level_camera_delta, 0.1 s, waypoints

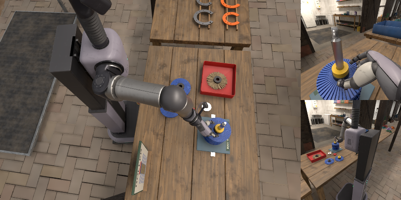R 249 987 231, 73 67 16, 22 0 -98, 35, tips 12 7 105, 12 72 106, 5 38 53, -9 36 48. Base. Camera 1141, -7 92 37, 100 8 0

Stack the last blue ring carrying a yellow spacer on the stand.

R428506533500488500508t500494500i500507500m500498509r500498507 B500500500
